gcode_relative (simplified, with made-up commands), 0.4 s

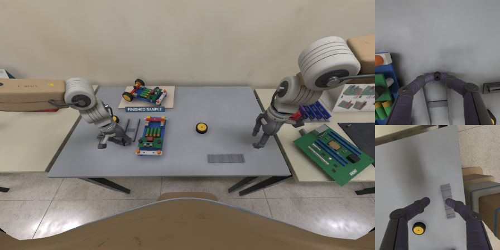R 340 -266 936, 0 0 -100, -97 25 0, 31, tips 0 -23 146, 0 24 146. L 379 309 819, 0 0 -100, 7 100 0, 10, tips 0 13 145, 0 -13 145. Base. Head 0 54. Camera 94 0 1374, 58 0 -81, 0 -100 0

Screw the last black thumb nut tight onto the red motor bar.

T1 G91 G1 X4.5 Y60.3 Z-5.3 A4.3 B-1.3 C-0.5 S18.8
T1 M100 (thumb) 0.0 5.1 0.0
T1 M100 (index) 0.0 -4.4 0.0
T2 G91 G1 X4.1 Y-3.5 Z17.6 A0.0 B0.1 C1.0 S0.0
